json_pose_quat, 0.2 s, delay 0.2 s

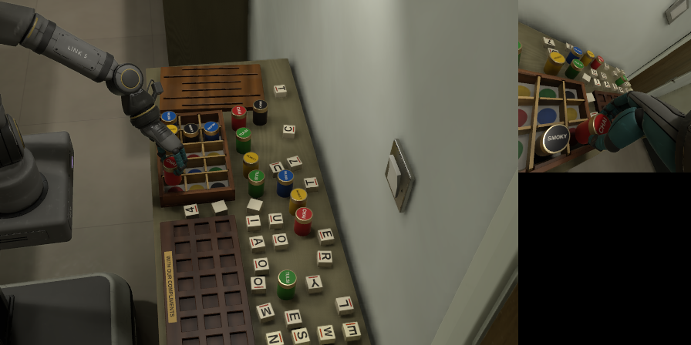R 413 -18 108, 0 0 -100, 64 -77 0, 32, tips 13 17 105, 18 62 105, 4 62 105. Base. Camera 409 -987 1139, 14 66 -74, 98 -17 3
{"arm": {"position": [0.413, -0.018, 0.108], "rotation": [0.001, -0.941, -0.338, 0.001], "gripper": 0.032, "thumb": [0.013, 0.017, 0.105], "index": [0.018, 0.062, 0.105], "middle": [0.004, 0.062, 0.105]}, "base": [0.000, 0.000, 0.000]}

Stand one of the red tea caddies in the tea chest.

{"arm": {"position": [0.414, -0.018, 0.086], "gripper": 0.017, "thumb": [0.013, 0.029, 0.101], "index": [0.018, 0.054, 0.103], "middle": [0.004, 0.058, 0.104]}}
